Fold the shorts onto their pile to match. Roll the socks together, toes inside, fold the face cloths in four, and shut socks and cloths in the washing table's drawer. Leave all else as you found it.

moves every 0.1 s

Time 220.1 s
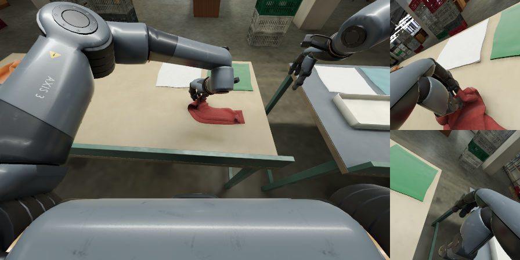C558 R594575353500600500533500594070t517504623i527590625m506590624r484590621e625521250 L509614367489599513559517421005t517465624i524442625m506444625r487449621e452530314 E500558

L506498492514497510500
L506499492513498510500
L506500492513498510500
L506501492512497510500
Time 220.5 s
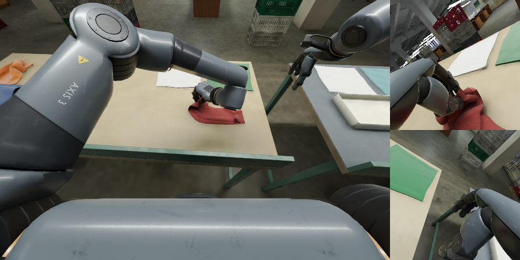C558 R594575353500600500533500594070t517504623i527590625m506590624r484590621e625521250 L511613364474591532557541429005t517465624i524442625m506444625r487449621e464530313 E500558

L506501492511497510500
L507503491511497509500
L508505490510496509500
L508506490509496508500
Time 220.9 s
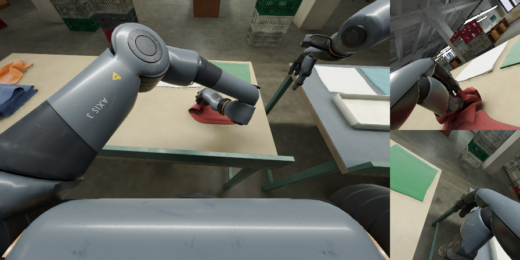C558 R594575353500600500533500594070t517504623i527590625m506590624r484590621e625521250 L513614361460581544554559440005t517465624i524442624m506444625r487449621e477535309 E500558

L507506491508497507500e520519493
L504504495505498505500e511515496
L500502498502499502500
L499500500
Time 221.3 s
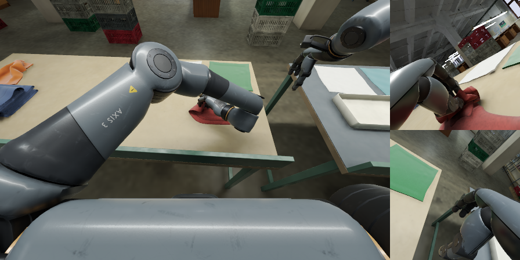C558 R594575353500600500533500594070t517504623i527590625m506590624r484590621e625521250 L515616359454575548552566446005t517465624i524442624m506444625r487449621e482541307 E500558

hold
L500500500499500499500
L501499498496500496500t500504500i500495500m500495500r499493501
L502499497493500493500t500513501i501486501m500486501r498482501
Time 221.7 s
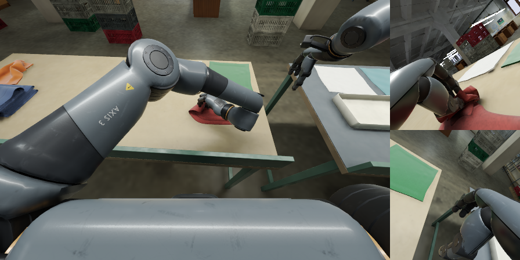C558 R594575353500600500533500594070t517504623i527590625m506590624r484590621e625521250 L515615358457579545554562443009t517467624i525440624m506441625r487445622e481540308 E500558

L503499496492500492500t500519500i502480500m500481500r498478500
L502499496491500492500t500516500m500486500r498479499
L502499496491500491500t500510499m500489499
L502500496491500491500
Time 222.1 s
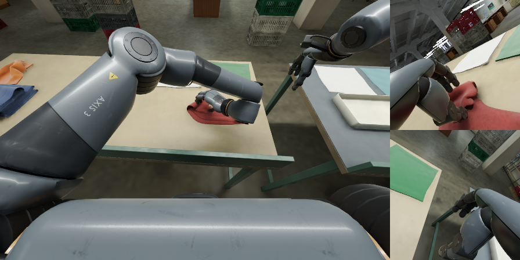C558 R594575353500600500533500594070t517504623i527590625m506590624r484590621e625521250 L517615356468589533561546436045t517484624i526422625m506423625r485422621e475537310 E500558

L502500496491500492500i500499500
L502500497491500492500
L502499497491500491500
L502499496491500491500
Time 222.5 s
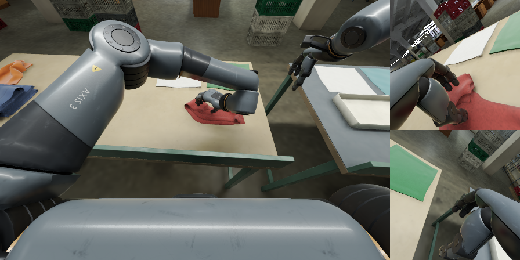C558 R594575353500600500533500594070t517504623i527590625m506590624r484590621e625521250 L518616354480596521566529431047t517485624i526421625m506421624r485421621e468535312 E500558

L502500496491500492500
L502500497492500493500
L502499497492500492500
L502499497492500492500
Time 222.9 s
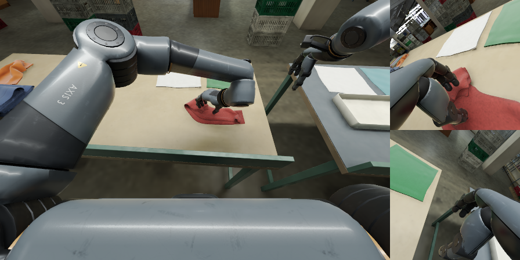C558 R594575353500600500533500594070t517504623i527590625m506590624r484590621e625521250 L520616352492599508569512428048t517485624i526421625m506421624r485421621e462535314 E500558

L501500498
hold
hold
hold
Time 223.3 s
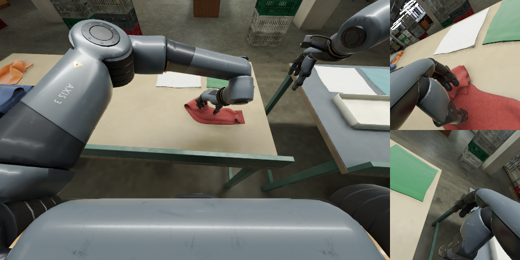C558 R594575353500600500533500594070t517504623i527590625m506590624r484590621e625521250 L520616352494600506569508428048t517485624i526421625m506421624r485421621e460535314 E500558

hold
L498494501499502499500t500503500i500497500m500498500r500497500
L497487503498503498500t500508500i501492500m500492500r499492500
L496485505498503498500t500513500i501487500m500487500r499487500
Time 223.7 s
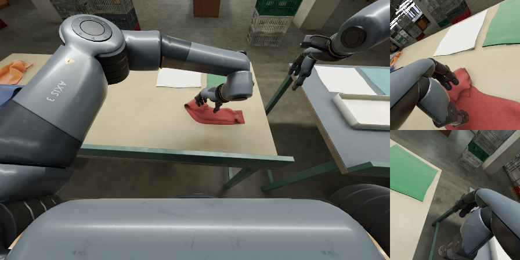C558 R594575353500600500533500594070t517504623i527590625m506590624r484590621e625521250 L519612353496600504567506426057t517490624i527416625m506416624r484416621e458534314 E500558

L495487506498503498500t500517500i501485500m500483500r499485500
L493491508497504498500t500517499i502484500m500482500r498483500
L492494509497505498500t500515498i501488499m500485500r499485500
L491496510497504498500
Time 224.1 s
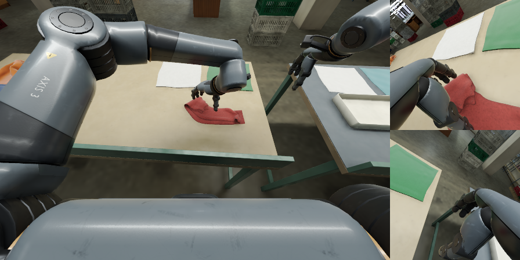C558 R594575353500600500533500594070t517504623i527590625m506590624r484590621e625521250 L516608356499600501562501422096t517510622i529398624m506395625r482396621e452531314 E500558

L490496511496504497500i500495499
L488497513496504497500
L487498514497504498500
L486498514497504498500
